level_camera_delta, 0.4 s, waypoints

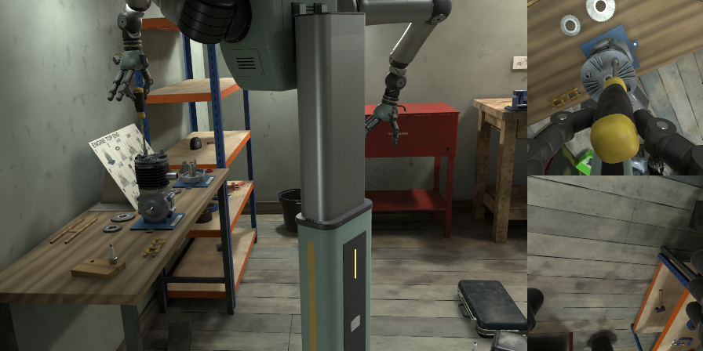R 419 394 1838, -23 96 13, -96 -21 -18, 117, tips 0 -68 145, 23 67 147, 0 67 147, -23 67 147. L -422 158 1624, 0 100 0, 61 0 80, 25, tips 0 22 144, 23 -93 137, 0 -21 146, -23 -94 136. Base. Camera 596, -1 27 96, 100 5 0

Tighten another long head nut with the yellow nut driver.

R500500500500500500501t500499500i500499500m500500500r500499500 L500500501500593500485t500479492i500508505m500529487r500508506 B500500500
